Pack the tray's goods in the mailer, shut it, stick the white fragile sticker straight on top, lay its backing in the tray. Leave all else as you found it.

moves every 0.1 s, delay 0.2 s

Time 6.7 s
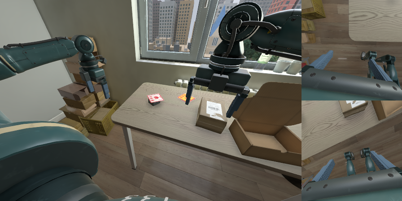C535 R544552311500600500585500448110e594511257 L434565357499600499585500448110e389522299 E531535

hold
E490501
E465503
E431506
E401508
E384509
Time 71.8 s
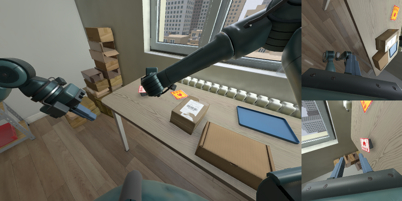C538 R500559370497537593501593463043e562498304 L447570312548586514586450512000e373556257 E492538

R490535526
R488544532
R489542531
R489542531e477535514
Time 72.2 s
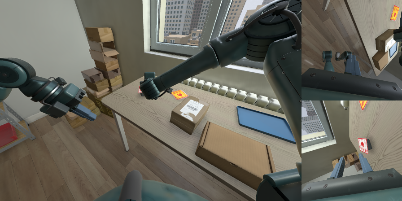C538 R497569376498538593501593462043e559503307 L447570312548586514586450512000e373556256 E492538

R488543531
R488542531
R489540528
R493525517
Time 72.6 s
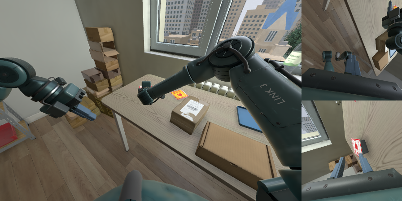C538 R493584388498537593501593463043e550518314 L447570312548586514586450512000e373556257 E492538

R497509506500500500500
R500500501
hold
hold
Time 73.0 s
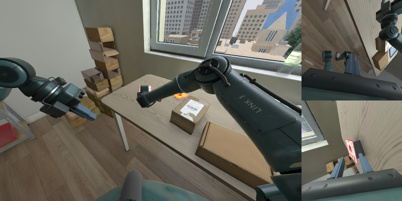C538 R490595396498537593501593463043e544530316 L447570312548586514586450512000e373556257 E492538

hold
R499503507
R499506514
R499507516
R499507515
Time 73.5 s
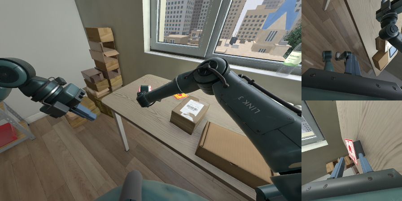C538 R490595397497537593501593463043e544531316 L447570312548586514586450512000e373556257 E492538

R498507515
R499507515500499501500
R499504509
hold
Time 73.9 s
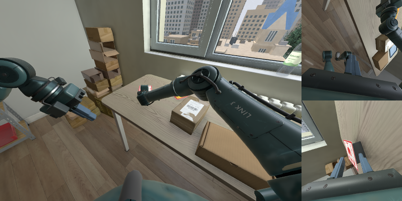C538 R489599405497537593501593463043e541536316 L447570312548586514586450512000e373556257 E492538

R499499500
R500499501500500500460
R500500501500500500460
R500500500500500500461
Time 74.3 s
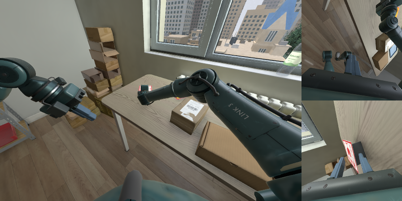C538 R489599406496537593501593463043e541538316 L447570312548586514586450512000e373556257 E492538

hold
hold
hold
hold
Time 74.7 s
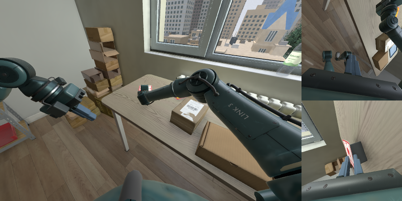C538 R489599406496538593501593462012e540538316 L447570312548586514586450512000e373556257 E492538

hold
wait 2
R500484498
R500468496499500499500e511479501
R500465492497498498500e518477501
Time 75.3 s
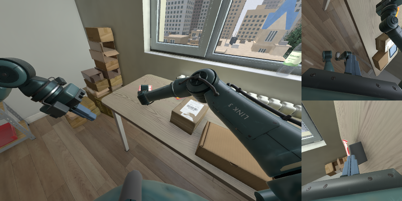C538 R489599406496537593501593463000e540538316 L447570312548586514586450512000e373556257 E492538

R500474488495494497500e521477500
R499482482493490497500e524475498
R499487478490487496500e528477497
R499490476489486496500e530481496
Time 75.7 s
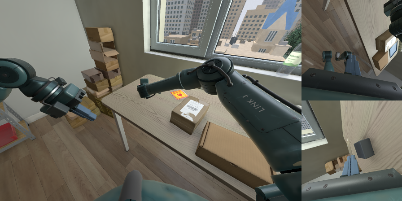C538 R489587403494541591505591459000e547529316 L447570312548586514586450512000e373556256 E492538

R499490476489485496500e527482495
R498490475489485496500e524484494
R499490474489485496500e524487494
R499490474489486496500e520486493
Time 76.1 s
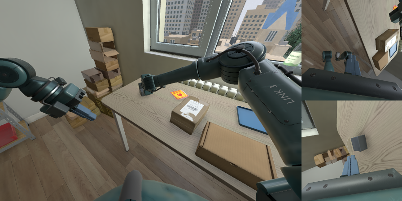C538 R488582394481553583517585450000e559520314 L447570312548586514586450512000e373556257 E492538

R499490474490486496500
R498491474491485497500
R499492474492485498500
R500492474494485500500
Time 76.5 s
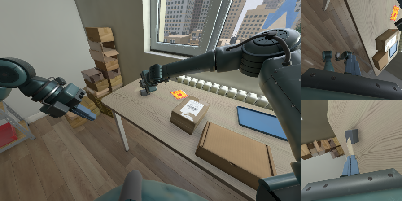C538 R488577382467568566535574442000e568514311 L447570312548586514586450512000e373556257 E492538

R500493474495485501500
R499494475497485503500
R499494475499484504500
R499496473500484506500
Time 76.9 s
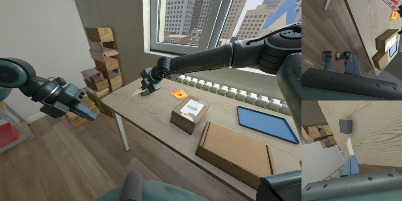C538 R488574372456573553547568444000e576512308 L447570312548586514586450512000e373556257 E492538

R499496473501484507500e524511494
R499497473502484508500
R498496473503485509500
R499497473503485510500
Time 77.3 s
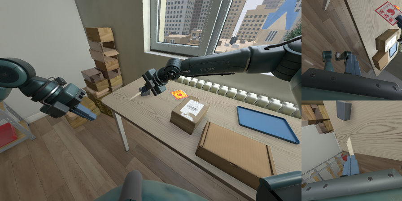C538 R487572359439569538554572456000e587516306 L447570312548586514586450512000e373556256 E492538

R499496473503485510500
R499497473503484509500
R499497472503484509500
R500497472503484510500
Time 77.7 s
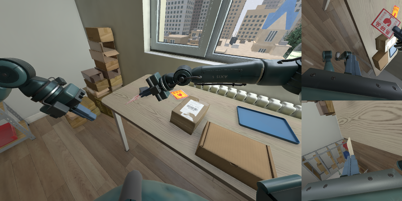C538 R487570349424559527552580470000e597525303 L447570312548586514586450512000e373556257 E492538

R500496472503484510500
R500496472503484509500
R500496472504484509500
R501496472504485510500
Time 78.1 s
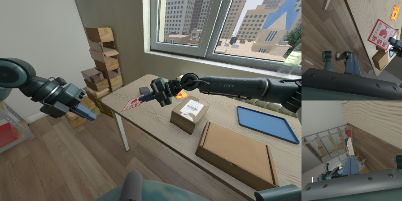C538 R486568336411545508544589486000e604539300 L447570312548586514586450512000e373556256 E492538

R501497471503484510500
R501496471503484510500
R501496474503486509500
R501498483502491506500
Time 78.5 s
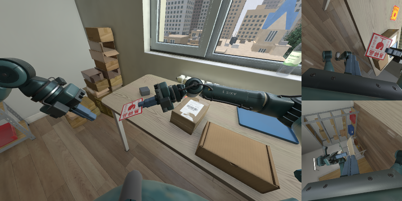C538 R487567324406532489533595499000e607551297 L447570312548586514586450512000e373556257 E492538

hold
hold
hold
R500500500
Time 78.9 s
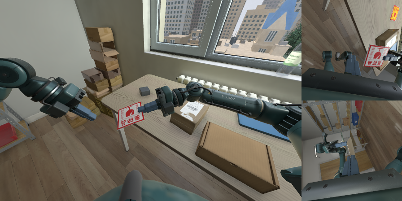C538 R487565316406524477523597506000e607557295 L447570312548586514586450512000e373556257 E492538

B500499499
B500499498
B499498496
B499498495
B500497493
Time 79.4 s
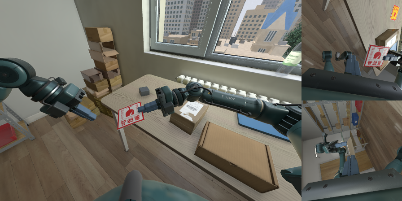C538 R487565316406524477524597506000e607557295 L447570312548586514586450512000e373556257 E492538

B500496492
B499495490
B499494489
B499494488
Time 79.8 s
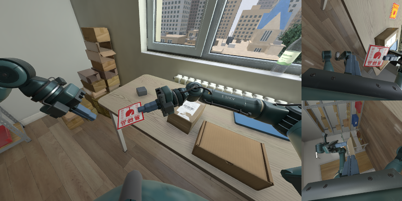C538 R487566316406524478524597506000e607557295 L447570312548586514586450512000e373556256 E492538

B499493487
B499493486
B499492485
B499492484
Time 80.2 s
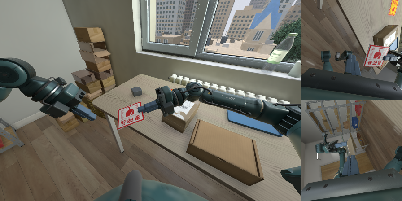C538 R487566316406524478524597506000e606557296 L447570312548586514586450512000e372556256 E492538

B499492483
B499492483
B498491483
B498491482
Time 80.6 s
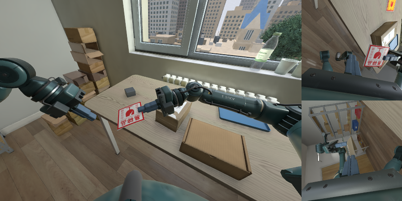C538 R487566316406524478524597506000e606557296 L447570312548586514586450512000e372556256 E492538

B499491482
B499491482
B499491482
B498491482
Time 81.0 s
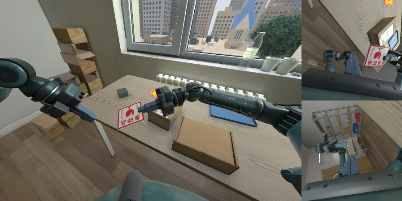C538 R487566316406524478524597506000e606557296 L447570312548586514586450512000e372556256 E492538

B499491483
B499491483
B499492484
B498492484
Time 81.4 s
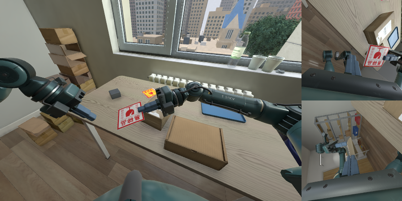C538 R487565316406524478524597506000e606557296 L447570312548586514586450512000e372556256 E492538

B499493485
B499493486
B499494488
B499494489
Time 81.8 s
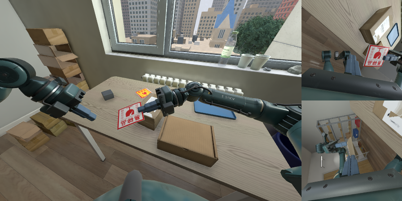C538 R487565316406524478524597506000e606557296 L447570312548586514586450512000e372556256 E492538

B499495490
B499495491
B500496492
B500497494
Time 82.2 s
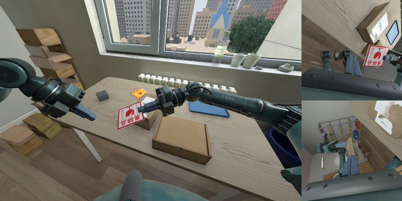C538 R487566316406524478524597506000e606557296 L447570312548586514586450512000e373556256 E492538

B500498495
hold
B500499498
hold
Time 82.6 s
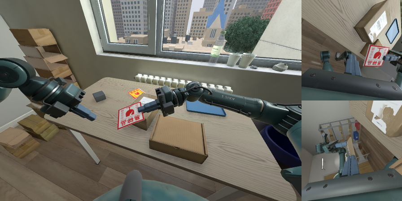C538 R487565316406524478524597506000e606557296 L447570312548586514586450512000e373556256 E492538

B500499498
B499499497
B499498496
B500497494
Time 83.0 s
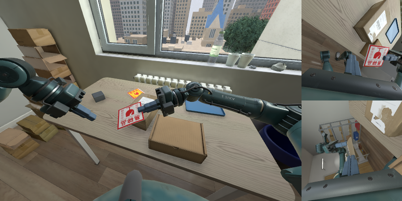C538 R487566316406524478524597506000e607557295 L447570312548586514586450512000e373556257 E492538

B500496492
B499495491
B499495490
B499494489
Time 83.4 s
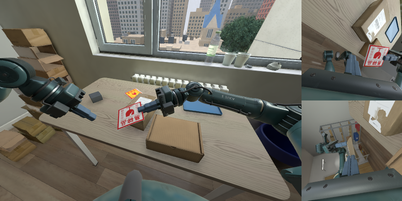C538 R487566316406524478524597506000e606557296 L447570312548586514586450512000e373556256 E492538

B499494487
B499493486
B499493485
B499492485
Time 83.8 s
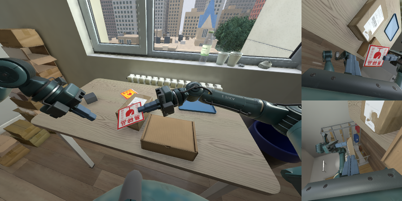C538 R487566316406524478524597506000e606557296 L447570312548586514586450512000e372556256 E492538

B499492484
B499491483
B499491482
B499491482
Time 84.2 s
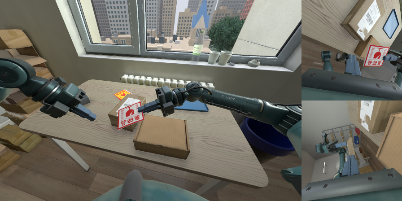C538 R487566316406524478524597506000e607557295 L447570312548586514586450512000e373556257 E492538

B498491482
B498491482
B499491482
B499491483
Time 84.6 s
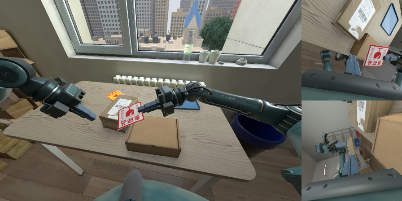C538 R487566316406524478524597506000e606557296 L447570312548586514586450512000e372556256 E492538

B499491483
B498491483
B499492483
B499492484
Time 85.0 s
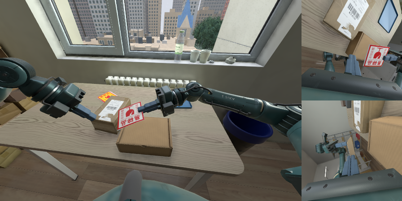C538 R487566316406524478524597506000e607557295 L447570312548586514586450512000e373556257 E492538

B499493485
B499493486
B499494487
B499494488
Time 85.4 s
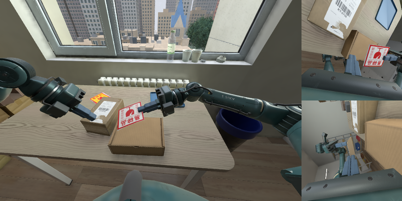C538 R487566316406524478524597506000e607557295 L447570312548586514586450512000e373556256 E492538

B499494489
B499495491
B499496492
B500497494
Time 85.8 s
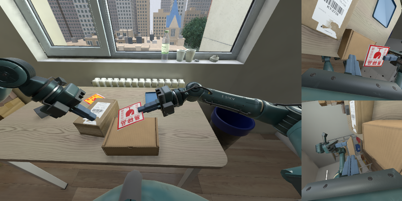C538 R487566316406524478524597506000e606557296 L447570312548586514586450512000e373556256 E492538

B500498495
B500498497
B500499498
hold
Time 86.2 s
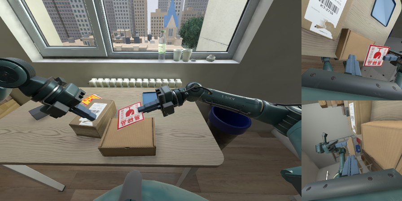C538 R487566316406524478524597506000e606557295 L447570312548586514586450512000e373556256 E492538

B500499498
B499498496
B499497494
B499496492
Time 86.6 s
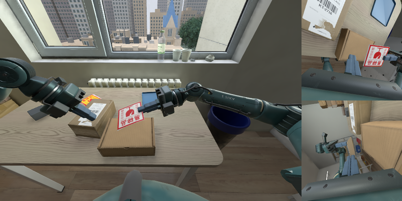C538 R487566316406524478524597506000e607557296 L447570312548586514586450512000e373556256 E492538

B500495490
B499494488
B499493487
B499493486
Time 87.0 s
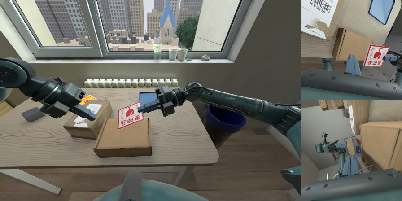C538 R487566316406524478524597506000e606557296 L447570312548586514586450512000e372556256 E492538

B499492484
B499492483
B499491483
B499491483
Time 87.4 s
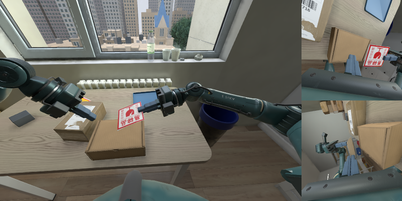C538 R487566316406524478524597506000e607557295 L447570312548586514586450512000e373556256 E492538

B498491482
B498492482
B499492483
B499492484
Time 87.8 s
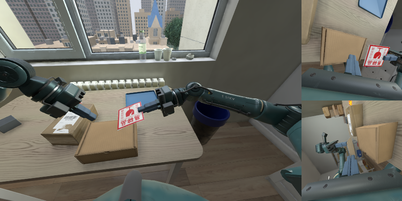C538 R487566316406524478524597506000e607557295 L447570312548586514586450512000e373556256 E492538

B499492485
B499493486
B499494488
B499494489
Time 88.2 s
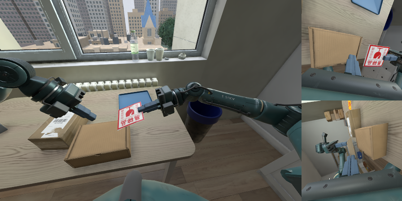C538 R487566316406524478524597506000e607557295 L447570312548586514586450512000e373556257 E492538

B499495490
B500496493
B500498495
B500499497
